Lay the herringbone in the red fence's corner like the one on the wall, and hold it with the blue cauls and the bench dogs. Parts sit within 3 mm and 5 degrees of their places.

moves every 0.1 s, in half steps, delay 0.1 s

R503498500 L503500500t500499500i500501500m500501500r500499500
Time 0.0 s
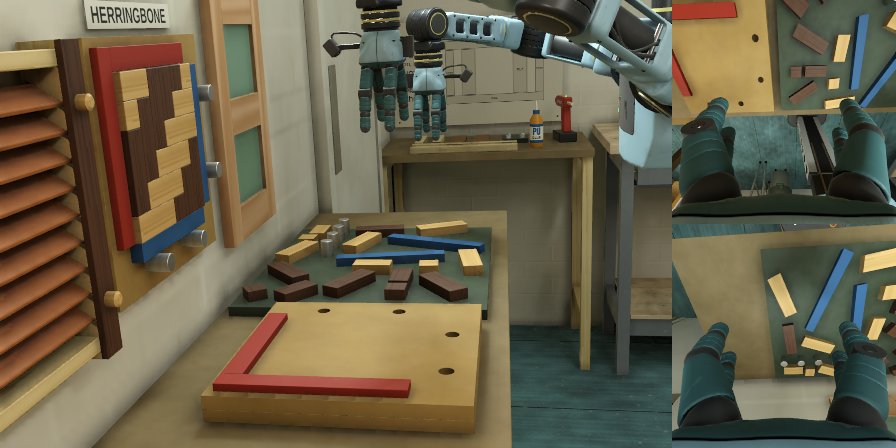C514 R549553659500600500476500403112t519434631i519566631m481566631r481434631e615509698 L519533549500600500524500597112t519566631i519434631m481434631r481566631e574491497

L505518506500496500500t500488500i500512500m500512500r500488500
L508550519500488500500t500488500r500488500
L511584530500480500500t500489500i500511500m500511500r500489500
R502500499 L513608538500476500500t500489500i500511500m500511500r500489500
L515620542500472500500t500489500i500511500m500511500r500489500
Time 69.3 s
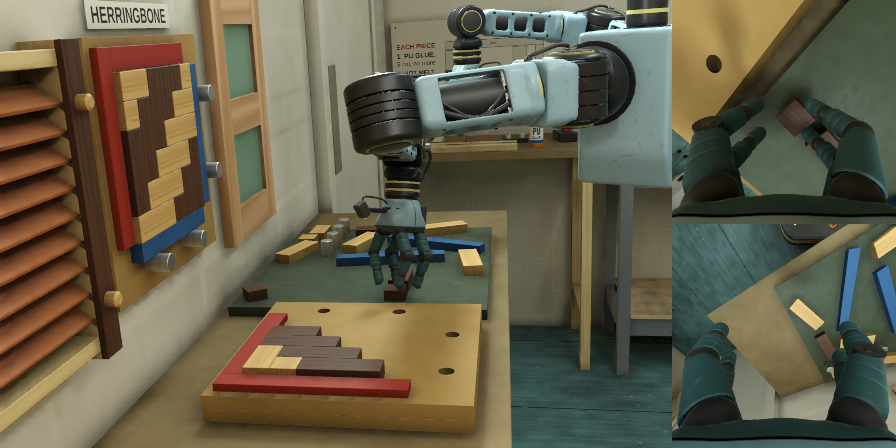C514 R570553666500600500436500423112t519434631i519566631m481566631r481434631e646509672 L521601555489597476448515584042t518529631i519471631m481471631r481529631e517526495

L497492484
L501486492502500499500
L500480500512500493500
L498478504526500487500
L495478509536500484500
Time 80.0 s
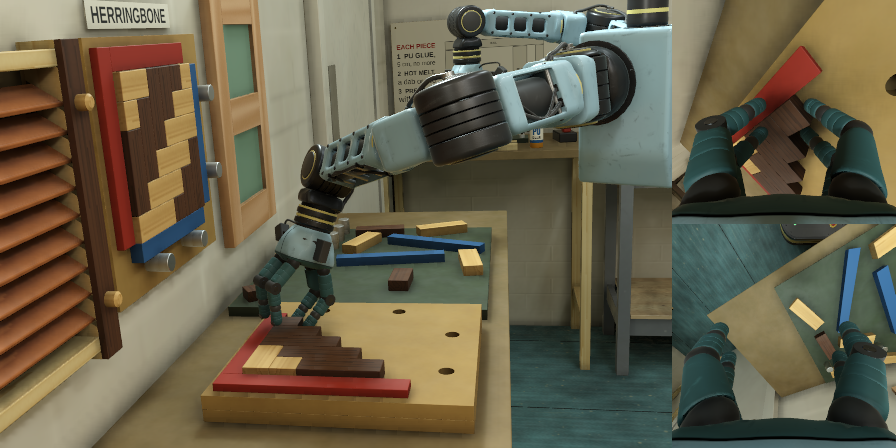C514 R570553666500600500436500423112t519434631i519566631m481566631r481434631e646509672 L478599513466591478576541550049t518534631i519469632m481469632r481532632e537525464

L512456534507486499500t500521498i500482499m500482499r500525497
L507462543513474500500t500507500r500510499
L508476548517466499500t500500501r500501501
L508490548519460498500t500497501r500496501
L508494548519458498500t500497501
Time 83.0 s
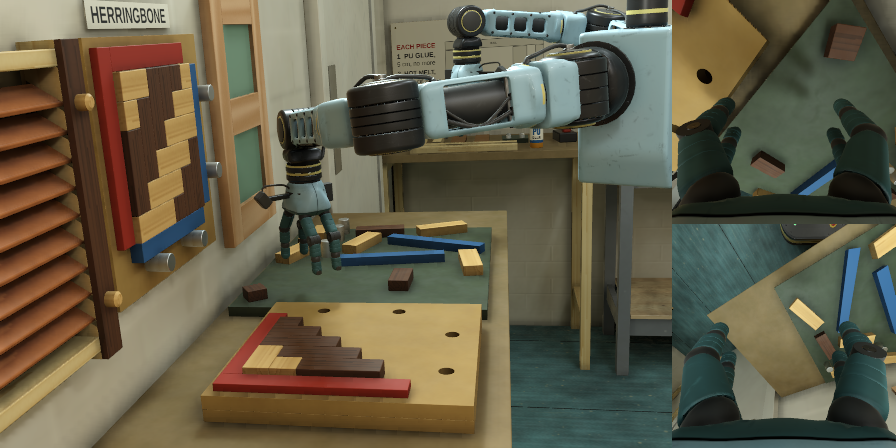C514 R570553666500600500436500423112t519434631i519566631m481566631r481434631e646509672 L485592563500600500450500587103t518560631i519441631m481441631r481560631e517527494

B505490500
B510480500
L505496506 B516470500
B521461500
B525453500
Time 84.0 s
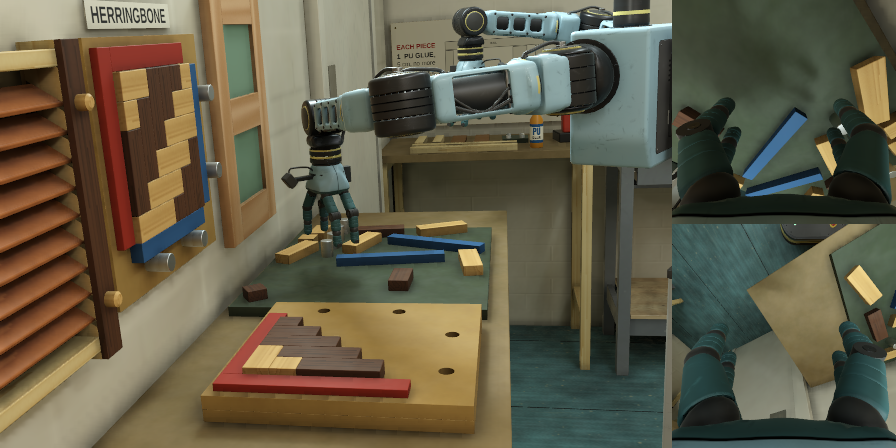C514 R579553709500600500436500423112t519434631i519566631m481566631r481434631e654509711 L494592606500600500450500587103t518560631i519441631m481441631r481560631e525527533

B529444499
B526450499
B523457500
B518465500
B513475500
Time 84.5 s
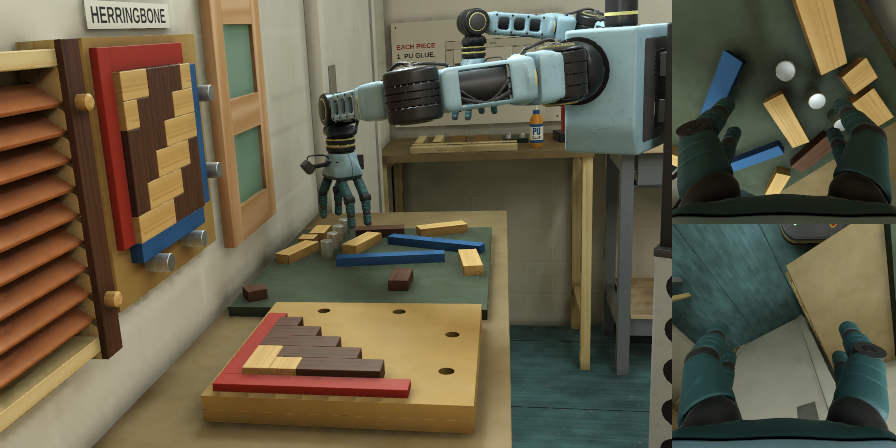C514 R586554739500600500436500423112t519434631i519566631m481566631r481434631e661509742 L500591636499600500450500587103t518560631i519441631m481441631r481560631e532527564

B508486500
hold
hold
hold
hold
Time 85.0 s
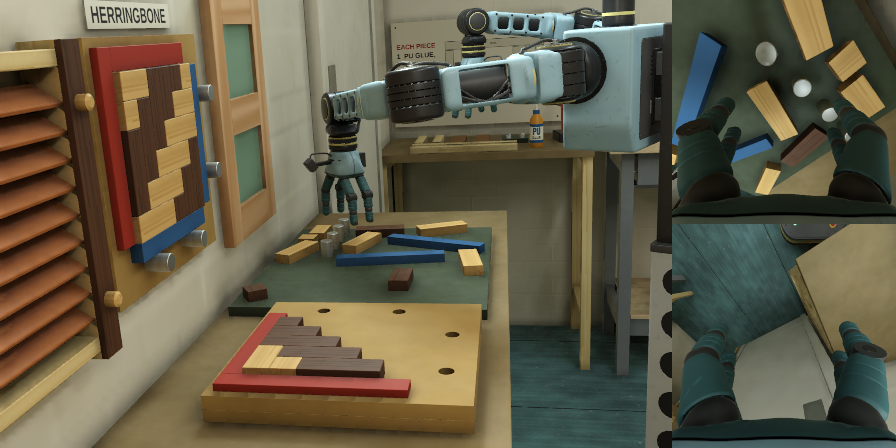C514 R587553743500600500436500423112t519434631i519566631m481566631r481434631e663509750 L501592640500600500450500587103t518560631i519441631m481441631r481560631e534527571

hold
hold
hold
hold
hold
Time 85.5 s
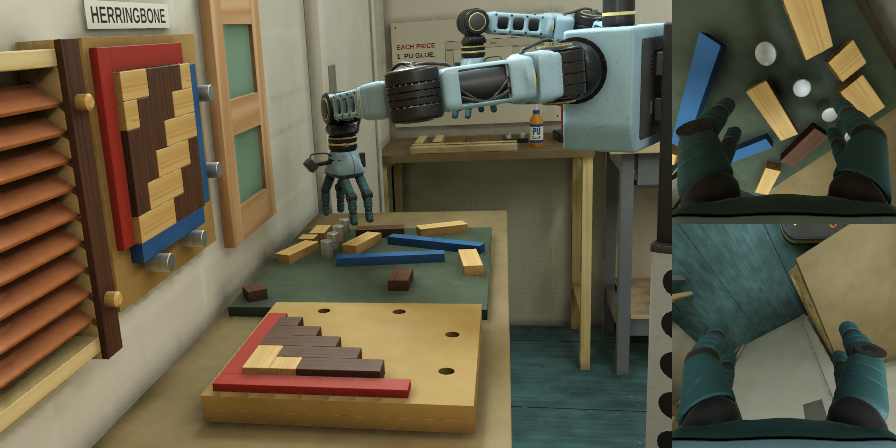C514 R587554744500600500436500423112t519434631i519566631m481566631r481434631e663509750 L501592641500600500450500587103t518560631i519441631m481441631r481560631e534527572

L473504504
L445510511
L426516516
L427516515
L451510509
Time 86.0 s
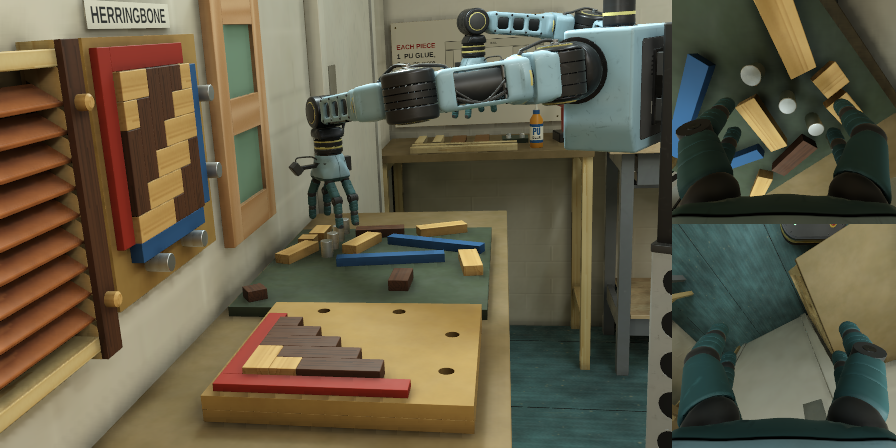C514 R587553744500600500436500423112t519434631i519566631m481566631r481434631e663509750 L492593642500600500450500587103t518560631i519441631m481441631r481560631e532527576

L477504503
L494498499501500502500
hold
L503498500
hold
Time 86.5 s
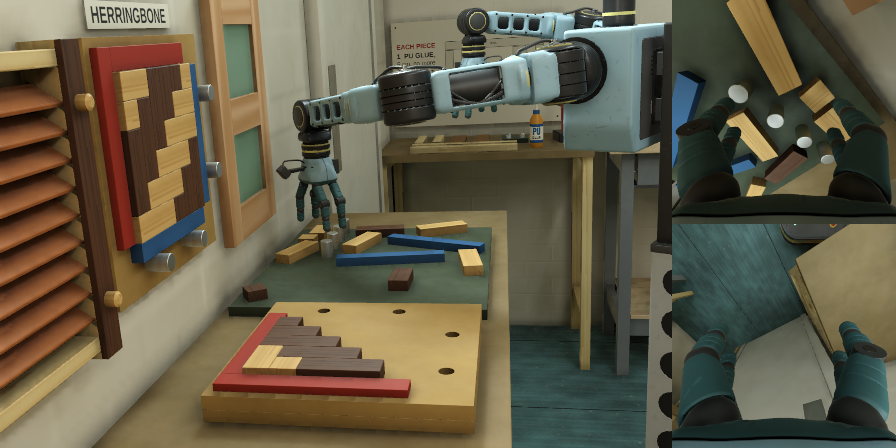C514 R587553744500600500436500423112t519434631i519566631m481566631r481434631e663509750 L487594643500600500450500587103t518560631i519441631m481441631r481560631e531528581

L512504506502500493500
L530514512503500482500
L538522516506500469500
L536528512507500464500
L523526507506500469500
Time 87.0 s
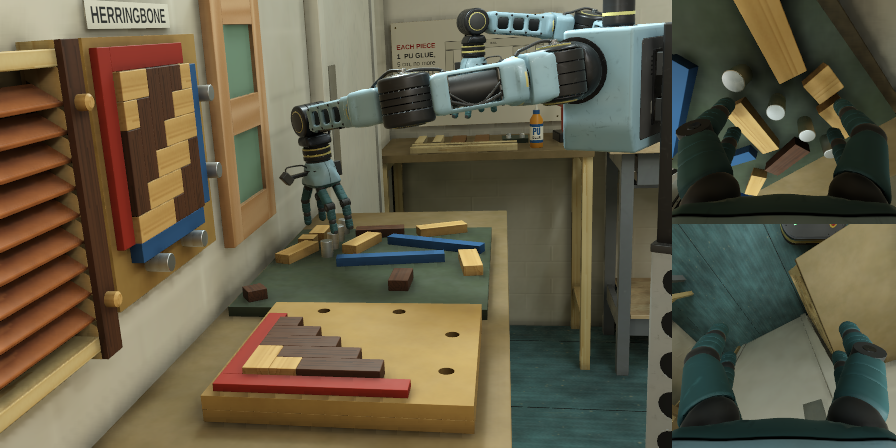C514 R587553744500600500436500423112t519434631i519566631m481566631r481434631e663509750 L492597645511599502450504587103t518560631i519441631m481441631r481560631e531530583

L512524503505500481500
L507516502
L504510505
L507504515
L512502534
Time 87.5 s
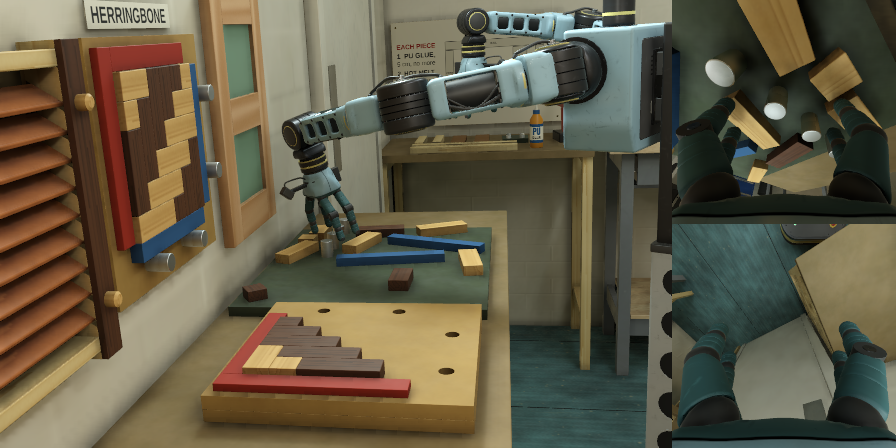C514 R587553744500600500436500423112t519434631i519566631m481566631r481434631e663509750 L494601646523597505451507587103t518560631i519441631m481441631r481560631e531533586

L514502546
L512502544t501499499
L511498532
L508492517
L497484500498500507500
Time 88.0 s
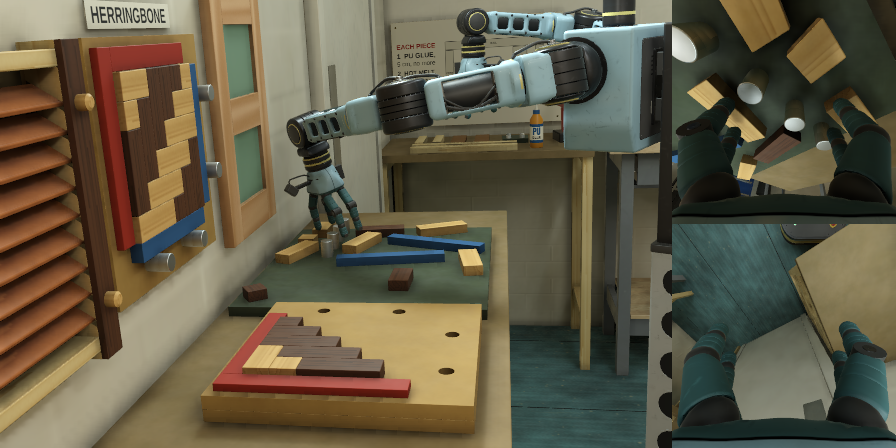C514 R587553744500600500436500423112t519434631i519566631m481566631r481434631e663509750 L496601654522597505451507587102t519559631i519441631m481441631r481560631e531533592

L482478481495500519500
L460476460494500531500t499501501
L434480437493500536500
L434486437494500531500
L455492457495500519500
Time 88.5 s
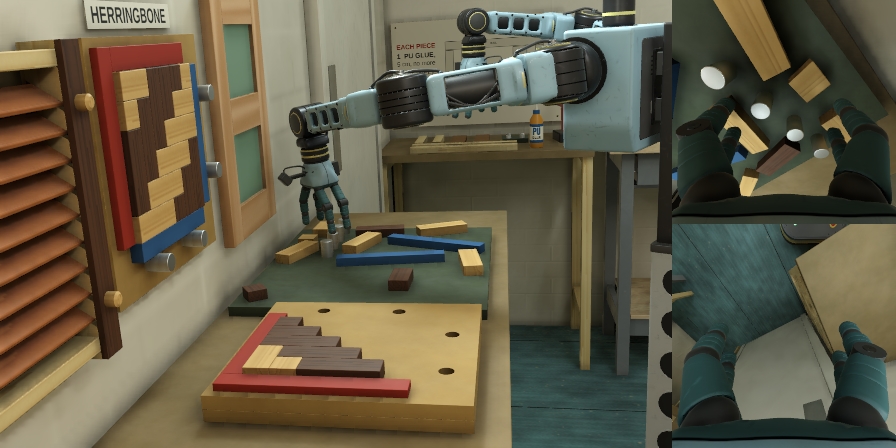C514 R587553744500600500436500423112t519434631i519566631m481566631r481434631e663509750 L487597648506600502450501587103t518560631i519441631m481441631r481560631e531530587

hold
hold
hold
hold
hold
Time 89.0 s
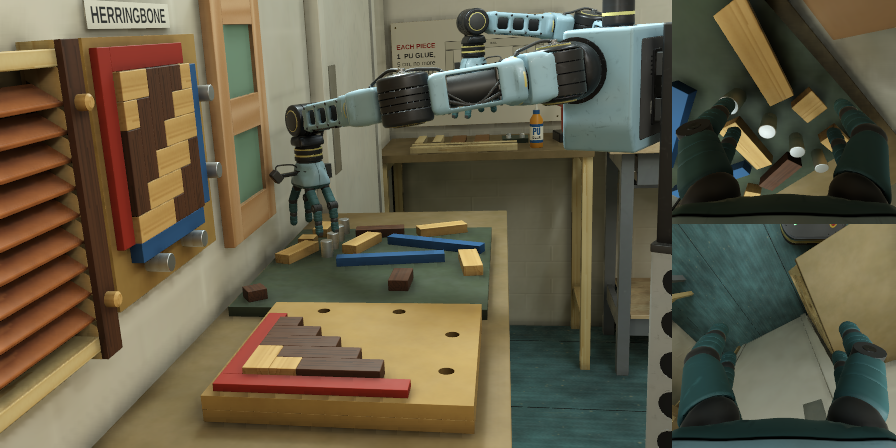C514 R587553744500600500436500423112t519434631i519566631m481566631r481434631e663509750 L483597644500600500450500587103t518560631i519441631m481441631r481560631e531530585

hold
L502500499
L502500499
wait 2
L514500492503492495500
L525504483506484488500
L532506477507476484500
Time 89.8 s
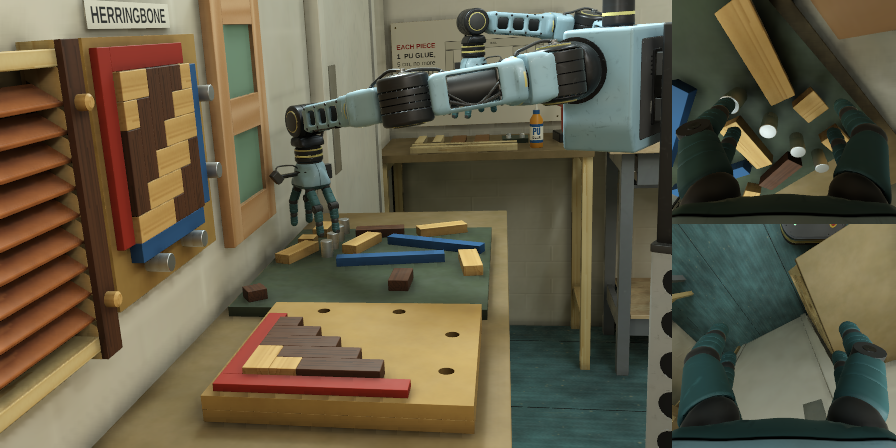C514 R587553744500600500436500423112t519434631i519566631m481566631r481434631e663509750 L484597643502600501448500586103t518560631i519441631m481441631r481560631e531530584

L535506477507474484500
L528506480506474482500
L520506487505476481500
L514506492507476479500
L512508493506476482500
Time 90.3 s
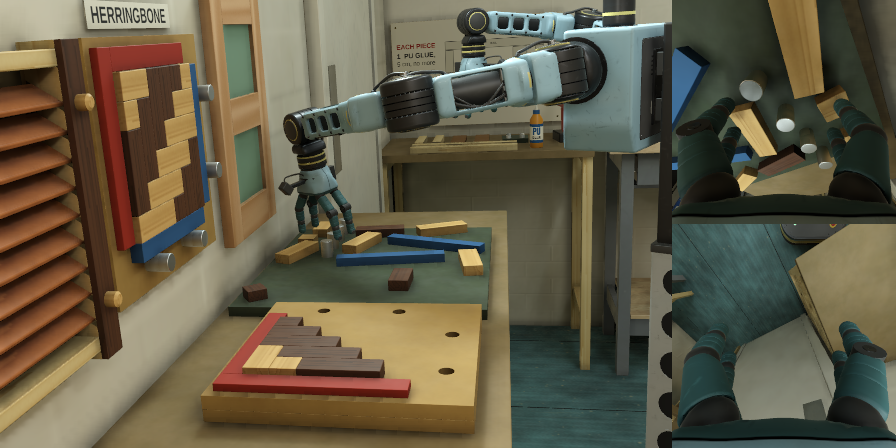C514 R587553744500600500436500423112t519434631i519566631m481566631r481434631e663509750 L490599639514599507434504575103t518560631i519441631m481441631r481560631e532531578

L509512495504484486500
L506514495502492493500
L504510499
L504504505
L507500512
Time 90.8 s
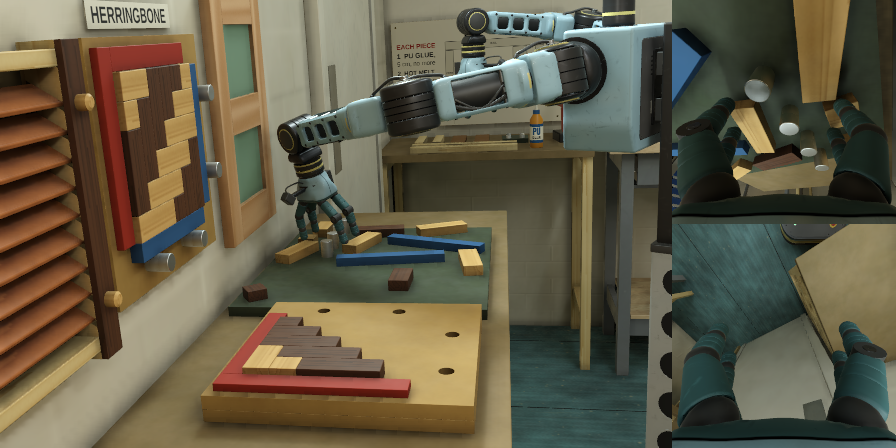C514 R587553744500600500436500423112t519434631i519566631m481566631r481434631e663509750 L491601639520597511428507569103t518560631i519441631m481441631r481560631e532532578

L509500521
L508500522
L508500519t501499499
L506494511
L503488507498502501500
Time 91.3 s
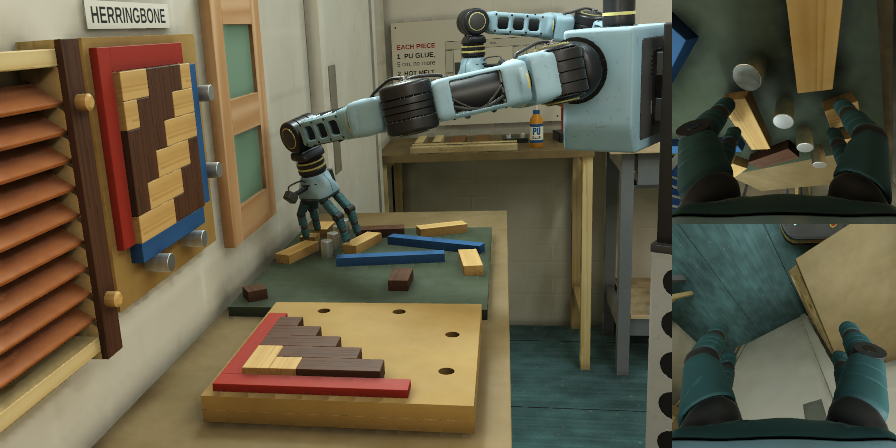C514 R587553744500600500436500423112t519434631i519566631m481566631r481434631e663509750 L492601643520597511427507568103t519560631i519441631m481441631r481560631e532533580

L496482508498508507500
L488482514497516512500
L485484520495522517500t499501501e494486528
L482486522494524518500
L474488531492524519500
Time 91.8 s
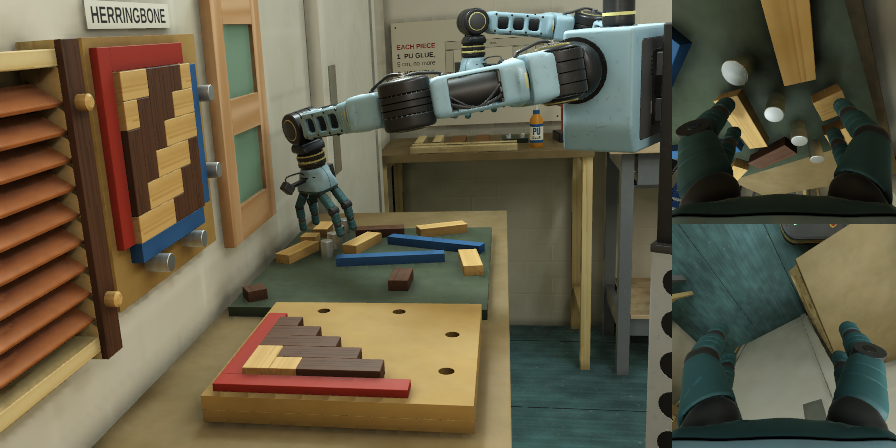C514 R587553744500600500436500423112t519434631i519566631m481566631r481434631e663509750 L490598645514599507434504575103t519560631i519441631m481441631r481560631e531531583

L464490539492524519500
L456492548492526519500
L455494546494524518500
L503498497500500500500i500499500m500499500
hold
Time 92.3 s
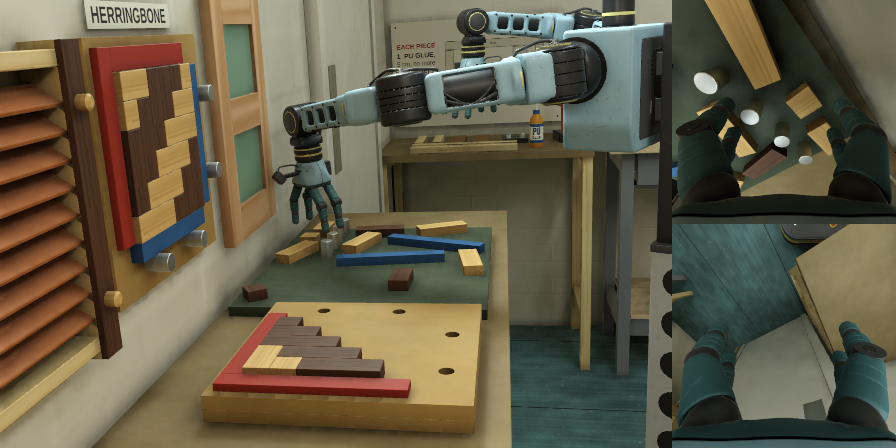C514 R587553744500600500436500423112t519434631i519566631m481566631r481434631e663509750 L485597651506600503442501582103t518560631i519441631m481441631r481560631e530530590

hold
hold
hold
L523498494t500498500i500502500m500502500r500497500
L542492492t500489500i500512500m500512500r500487500
L542462492t500489500m500512500
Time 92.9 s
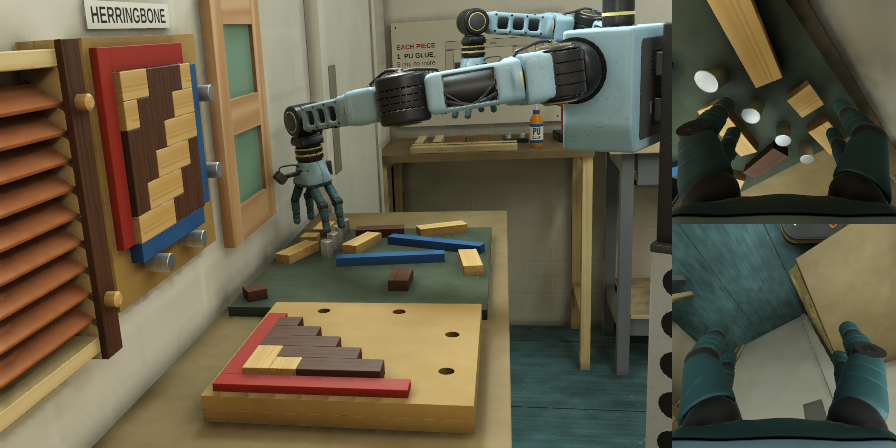C514 R587553744500600500436500423112t519434631i519566631m481566631r481434631e663509750 L486597650506600503443501582101t518558632i519441631m481441631r481558631e530530590

L527434499500498500500t500490500i500511500m500512500r500488500
L512440506499486498500t500489500i500511500m500511500r500488500
L508468509497472497500t500489500i500512500m500512500r500488500
L503492507496458498500t500490500i500511500m500512500r500488500
L503500503497452500500t500489500i500511500m500512500r500488500
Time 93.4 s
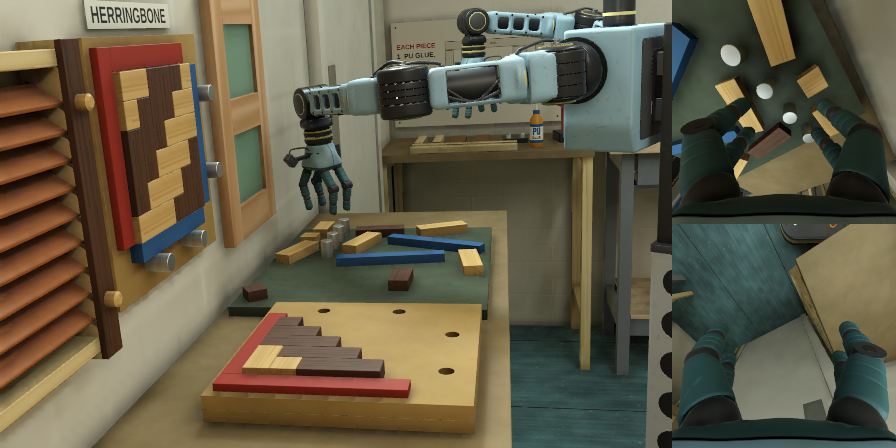C514 R587553744500600500436500423112t519434631i519566631m481566631r481434631e663509750 L491588651506600502435502576065t518540632i519459631m481460631r481539631e531527586

L503500500497450500500t500489500i500512500m500512500r500488500
L503500500497452500500t500488500i500512500m500512500r500489500
L503500500497452500500t500494500i500505500m500505500r500495500
L501502502496452501500t500495500i500506500m500505500r500496500
L501502502497450500500t500496499i500505499m500505499r500495499
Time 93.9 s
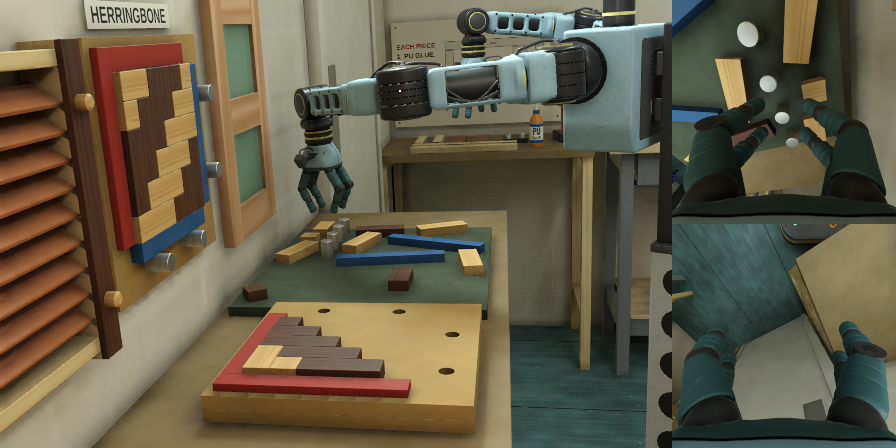C514 R587553744500600500436500423112t519434631i519566631m481566631r481434631e663509750 L491589651505600502412504548037t518525632i519473631m481474631r481525631e530527586

L501502502497452500500t500493497i500511497m500510497r500490497
L503500500498452501500t500500499i500502500m500501500r500499500
L503500500498452501500t500502501r500503501
L503500500498450501500
L502500499497450500500
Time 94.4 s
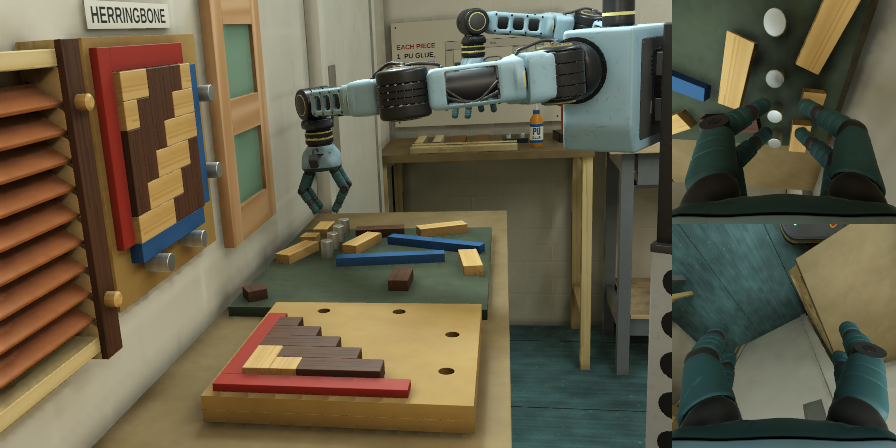C514 R587553744500600500436500423112t519434631i519566631m481566631r481434631e663509750 L491589652504600502401504513029t518523631i519478631m481478631r481522631e530527586

L500500500497452500500i500499500r500501500
L500500500497452500500
L501500502498452501500
L503500500498450501500
L503500500498450501500e498492507
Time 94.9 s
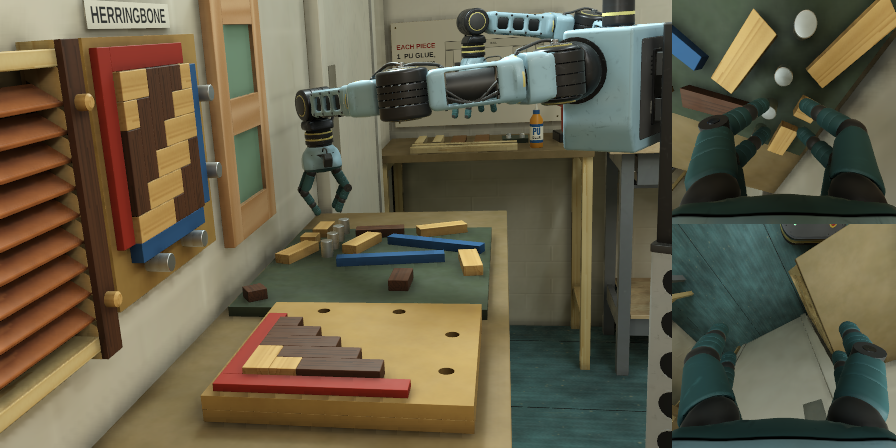C514 R587553744500600500436500423112t519434631i519566631m481566631r481434631e663509750 L490590652503600502403504477030t518523631i519477631m481477631r481523631e530527587

L503500500497450500500
L503500500497452500500
L501500502497452500500
L501502502498452501500
L502502499498452501500
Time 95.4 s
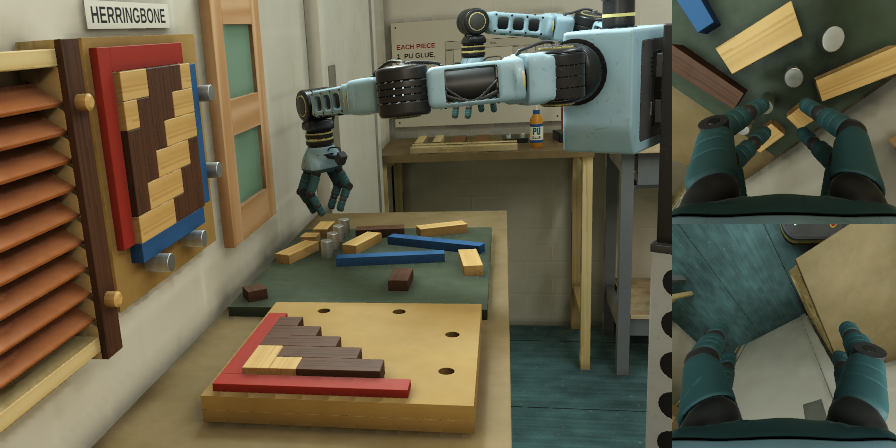C514 R587553744500600500436500423112t519434631i519566631m481566631r481434631e663509750 L490590652503600501418503443030t518523631i519477631m481477631r481523631e530526587

L503502500498452501500
L502500499498452501500
L503500500498450501500
L503500500498450501500
L501502502500450500500
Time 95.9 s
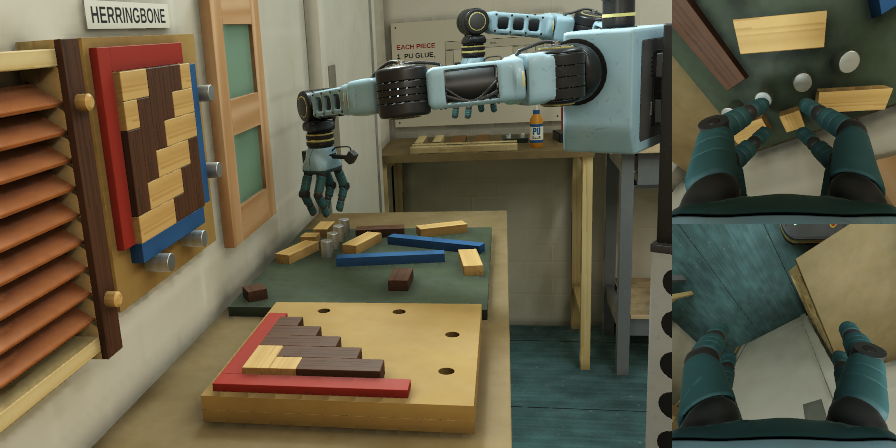C514 R587553744500600500436500423112t519434631i519566631m481566631r481434631e663509750 L490590652502600500443501418030t518523631i519477631m481477631r481523631e530526588

L501502502500452500500
L500502500500452500500
L502500499498452501500
L502500499498452501500
L503500500498452501500
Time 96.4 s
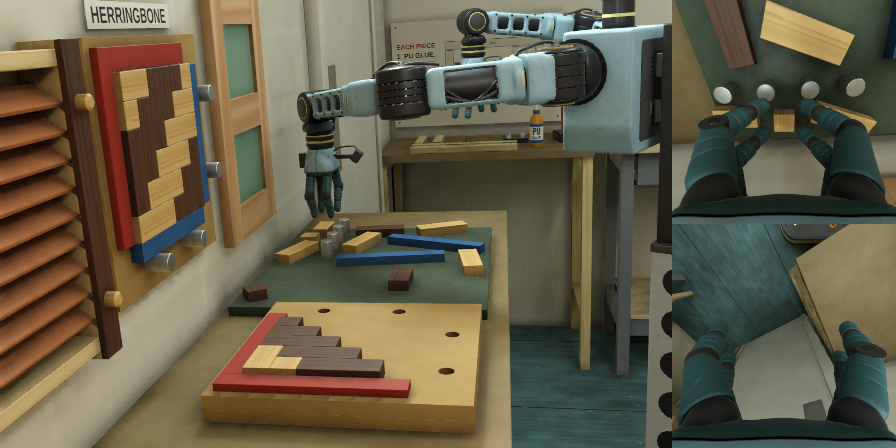C514 R587553744500600500436500423112t519434631i519566631m481566631r481434631e663509750 L490591653501600500476501403030t518523631i519477631m481477631r481523631e530527588

L503500500500450503500
L501500502500450503500
L500500500500450503500
L503500500500454500500
L503500500500468500500
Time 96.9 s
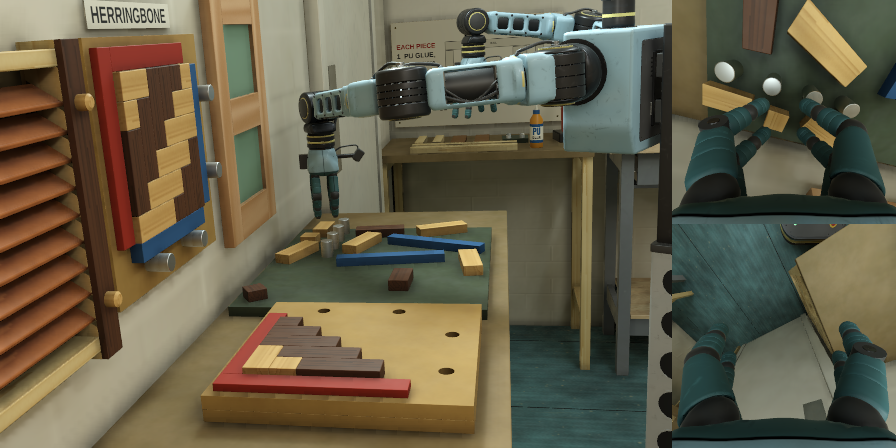C514 R587553744500600500436500423112t519434631i519566631m481566631r481434631e663509750 L490592653500600500513500401030t518523631i519477631m481477631r481523631e530527588

hold
hold
hold
hold
B502497503
B507488512
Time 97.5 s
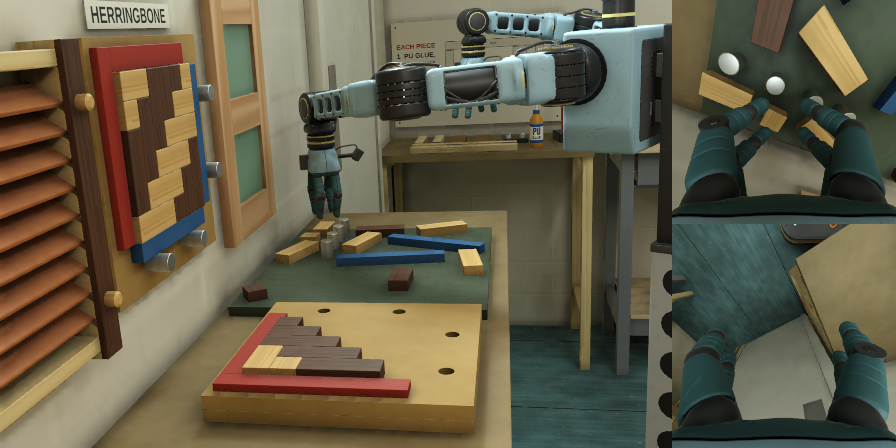C514 R587553744500600500436500423112t519434631i519566631m481566631r481434631e663509750 L490592653500600500523500403030t518523631i519477631m481477631r481523631e530527588

B514474525
B521462538
L505498509 B526453546
B529449551
B530448552
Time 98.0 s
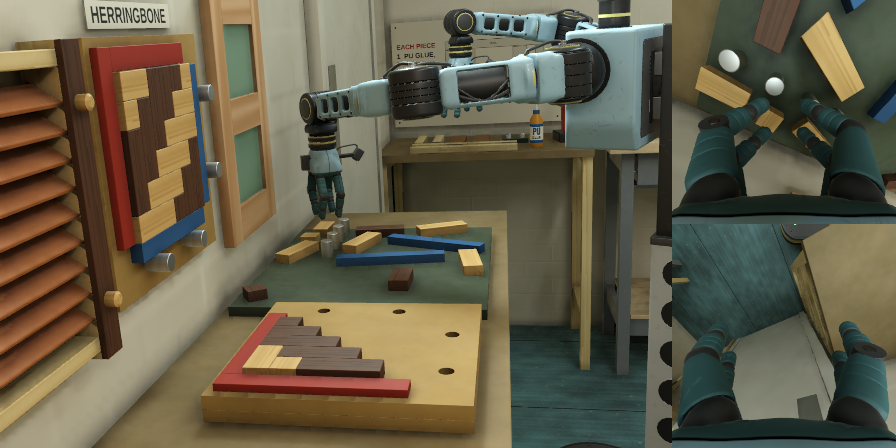C514 R578553753500600500444500417112t519434631i519566631m481566631r481434631e653509766 L491592653500600500533500406030t518523631i519477631m481477631r481523631e537527593

B528451549
B524458541
B517469531
B510483518
hold
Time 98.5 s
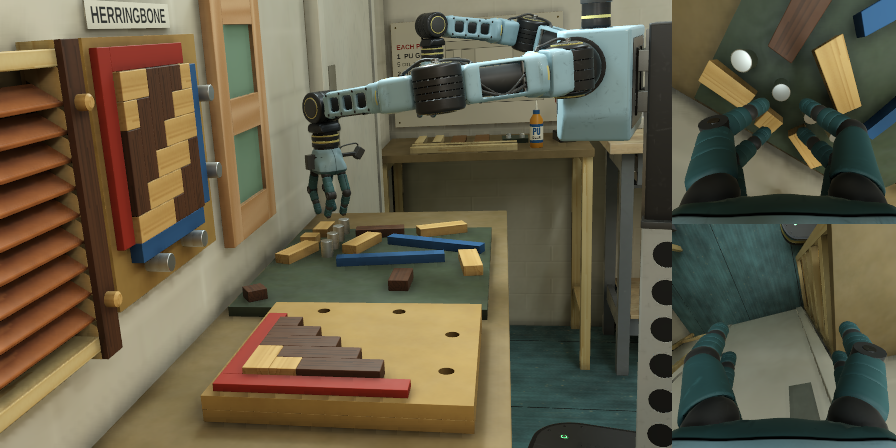C514 R563554768500600500458500409112t519434631i519566631m481566631r481434631e635509792 L492592655500600499548499412030t518523631i519477631m481477631r481523631e548527602

hold
B499503497
B497508493
B497509492
hold
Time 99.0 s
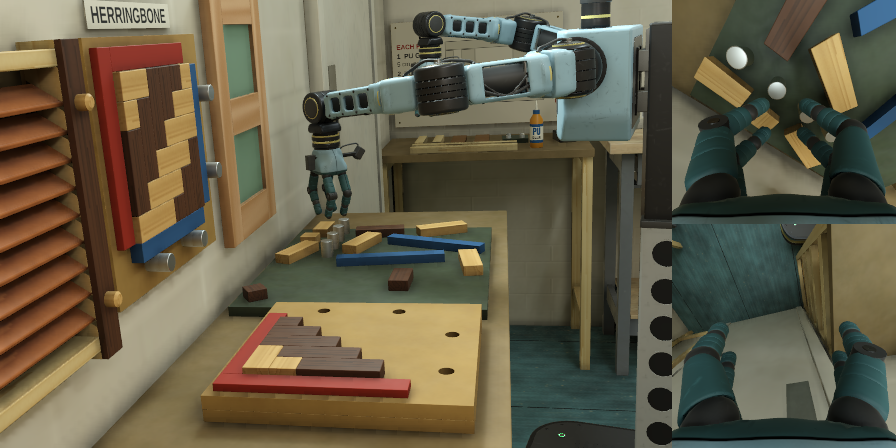C514 R562553766500600500458500409112t519434631i519566631m481566631r481434631e634509792 L492592653500600500548500412030t518523631i519477631m481477631r481523631e548527601

hold
hold
hold
hold
hold
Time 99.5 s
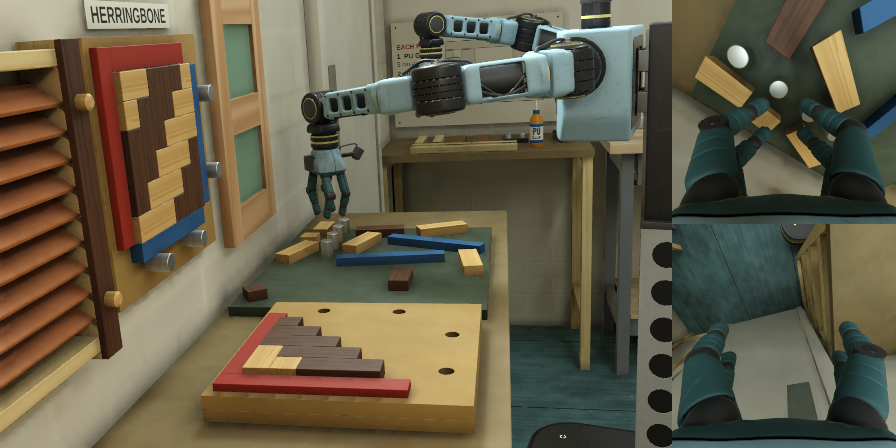C514 R563553766500600500457500410112t519434631i519566631m481566631r481434631e635509791 L492592653500600500547500412030t518523631i519477631m481477631r481523631e547527601

hold
hold
hold
hold
hold
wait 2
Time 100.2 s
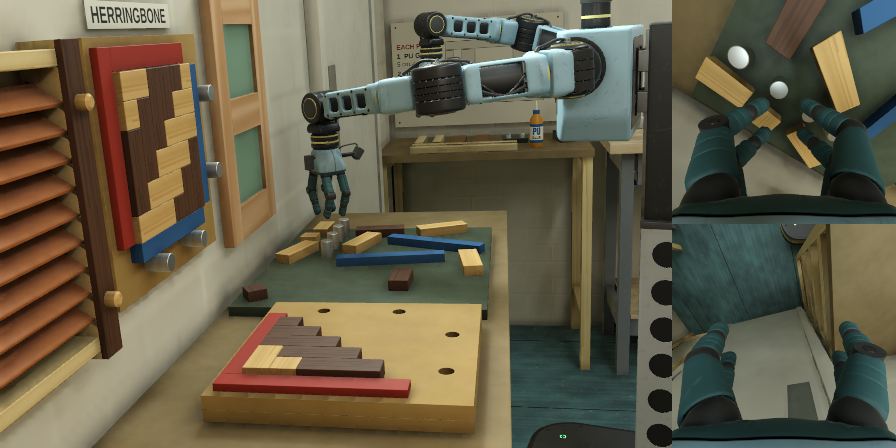C514 R563553766500600500457500410112t519434631i519566631m481566631r481434631e635509791 L492592653500600500547500412030t518523631i519477631m481477631r481523631e548527601

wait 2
B499502498
B498504496
B498505495
B498504496
L502490499 B500499501
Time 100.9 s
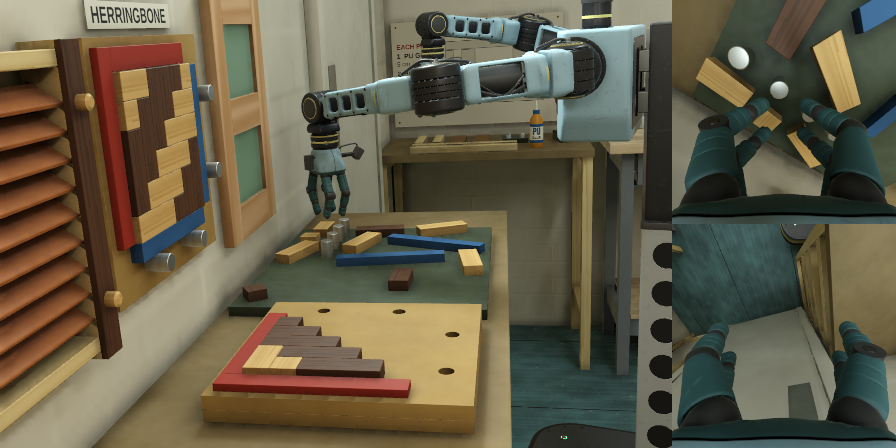C514 R564553765500600500456500410112t519434631i519566631m481566631r481434631e636509790 L492592653500600500546500411030t518523631i519477631m481477631r481523631e547527601

L503460500
L497436505
L476456509500498500500
L453496509500496500500
L439536508500494500500
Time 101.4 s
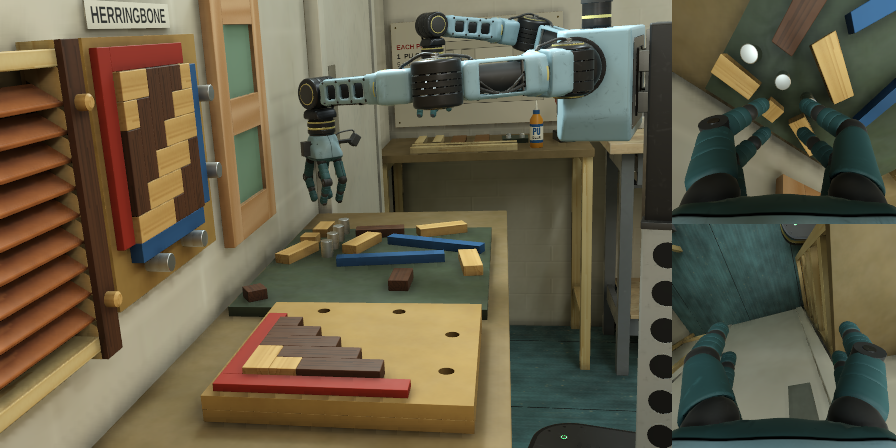C514 R564553766500600500457500410112t519434631i519566631m481566631r481434631e636509790 L489584654500600500547500412030t518523631i519477631m481477631r481523631e547525601

L442554511501494502500
L462550507
L484536505500498503500
L498520501
L503512497
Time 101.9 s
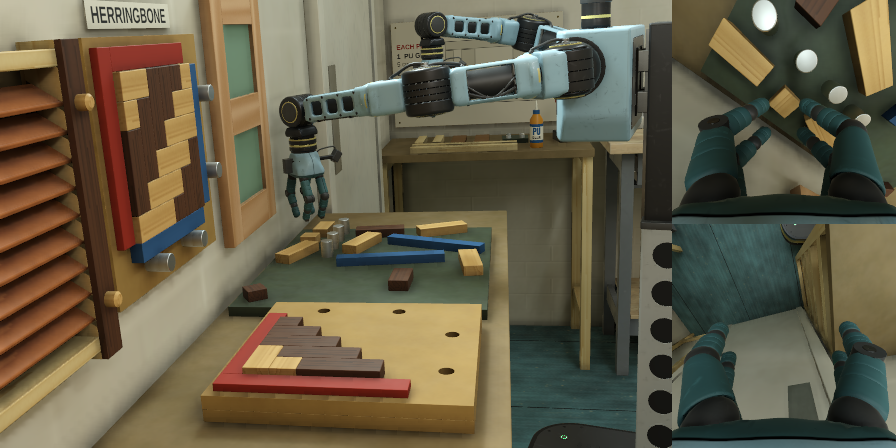C514 R563554766500600500457500410112t519434631i519566631m481566631r481434631e636509790 L480593656501600500550500413030t518523631i519477631m481477631r481523631e544529613

L503506497
hold
hold
hold
hold
L504502499
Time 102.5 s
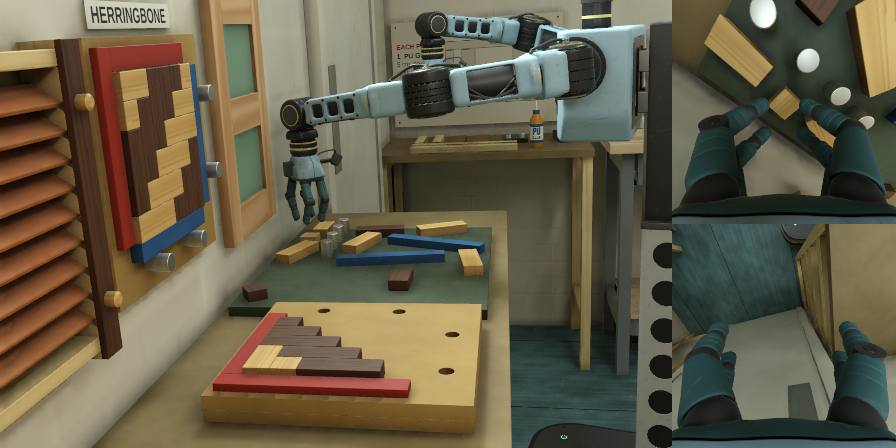C514 R564553765500600500457500410112t519434631i519566631m481566631r481434631e636509790 L480595656500600500550500413030t518523631i519477631m481477631r481523631e544530614

L504526499
L502552499
L502566499
L503560500
L504538499
